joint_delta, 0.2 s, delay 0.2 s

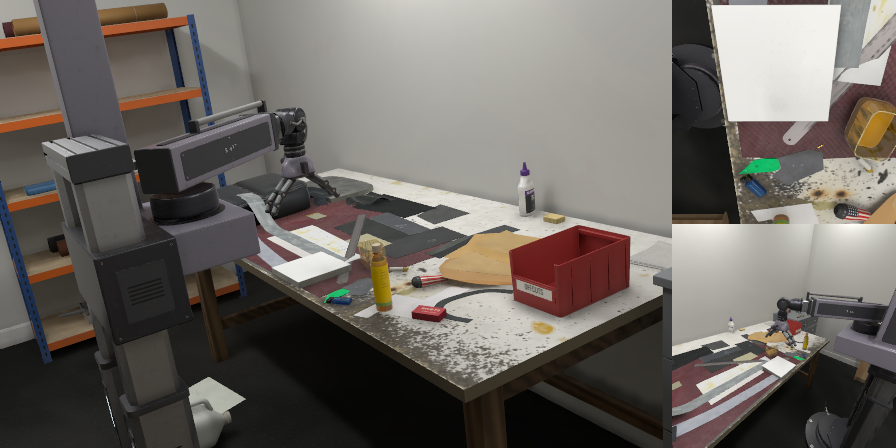R joints -35 2 15 0 -90 33, 458 283 196, 0 0 -100, 100 2 0, 126, tips 18 -101 127, 18 102 128, -18 101 129, -18 -101 129. Torso joints 833. Camera -327 -1371 667, 45 85 -28, 85 -50 -14

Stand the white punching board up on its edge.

R494501496503499518500t500500500i500500500m500501499r500499499
